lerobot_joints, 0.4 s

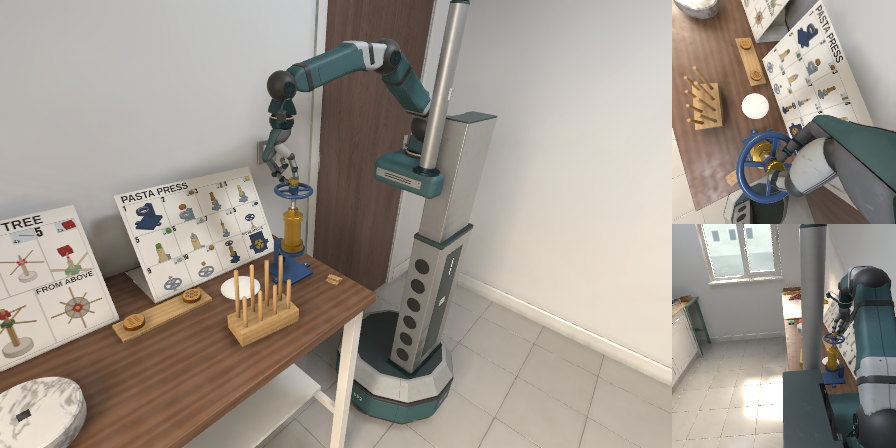R joints -80 43 66 71 51, 129 593 1181, -52 -30 -80, 70 39 -60, 5, tips 15 33 123, 16 62 125, 7 44 67. Torso joints 792. Base. Camera -587 1224 1528, 58 -68 -45, -73 -68 8
{"j1.pos": -80.0, "j2.pos": 42.9, "j3.pos": 66.4, "j4.pos": 70.7, "j5.pos": 50.6, "grip.pos": 6, "thumb_x.pos": 15.4, "thumb_y.pos": 32.9, "thumb_z.pos": 123.2, "index_x.pos": 15.9, "index_y.pos": 62.3, "index_z.pos": 124.8, "middle_x.pos": 6.5, "middle_y.pos": 44.3, "middle_z.pos": 67.0, "t1.pos": 791.6, "forward.pos": 0.0, "left.pos": 0.0, "turn_left.pos": 0.0}

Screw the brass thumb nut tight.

{"j1.pos": -80.6, "j2.pos": 36.1, "j3.pos": 78.2, "j4.pos": 65.6, "j5.pos": 100.6, "grip.pos": 0, "thumb_x.pos": 16.6, "thumb_y.pos": 35.2, "thumb_z.pos": 122.7, "index_x.pos": 16.4, "index_y.pos": 57.5, "index_z.pos": 123.5, "middle_x.pos": 6.5, "middle_y.pos": 44.3, "middle_z.pos": 67.2, "t1.pos": 791.5, "forward.pos": -0.1, "left.pos": 0.0, "turn_left.pos": 0.0}
